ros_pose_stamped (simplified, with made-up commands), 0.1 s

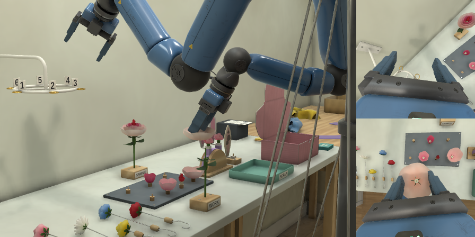R 356 -26 1016, 49 8 -87, 15 -99 0, 63. L 648 118 1246, 68 -14 -72, -67 -52 -53, 94. Base. Camera -385 1310 1296, 51 -84 -16, -86 -52 0
right_pose: {position: {x: 0.3561, y: -0.0264, z: 1.0157}, orientation: {x: -0.963, y: -0.075, z: -0.259, w: 0.020}}
right_gripper: {position: 0.0628}
left_pose: {position: {x: 0.6479, y: 0.1182, z: 1.2457}, orientation: {x: -0.797, y: 0.476, z: -0.351, w: 0.124}}
left_gripper: {position: 0.0940}
base: {forward: 0.0000, left: 0.0000, turn_left: 0.000}

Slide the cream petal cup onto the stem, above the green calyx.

right_pose: {position: {x: 0.3404, y: -0.0291, z: 1.0055}, orientation: {x: -0.963, y: -0.075, z: -0.258, w: 0.021}}
right_gripper: {position: 0.0642}
left_pose: {position: {x: 0.6483, y: 0.1184, z: 1.2455}, orientation: {x: -0.797, y: 0.476, z: -0.351, w: 0.124}}
base: {forward: 0.0000, left: 0.0001, turn_left: 0.000}
